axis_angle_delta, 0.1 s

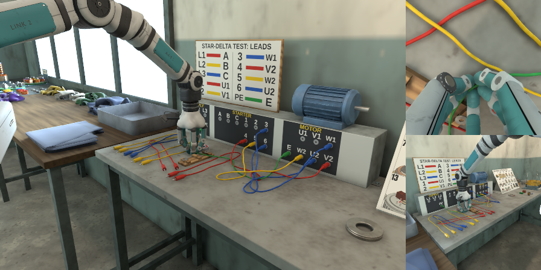R 685 280 17, 0 0 -100, 100 7 0, 10, tips 0 -11 147, 14 -5 149, 8 11 148, -8 11 148, -14 -5 148. Camera 290 -667 403, 40 86 -31, 91 -42 -1

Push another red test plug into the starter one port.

position: -0.1 0.0 -0.3; rotation: -0.13 0.99 0.11 0.3; gripper: 0.0; thumb: 0.0 0.6 -0.1; index: -0.9 0.3 -0.1; middle: -0.6 -0.7 -0.1; ring: 0.6 -0.8 0.0; little: 0.8 0.3 -0.2
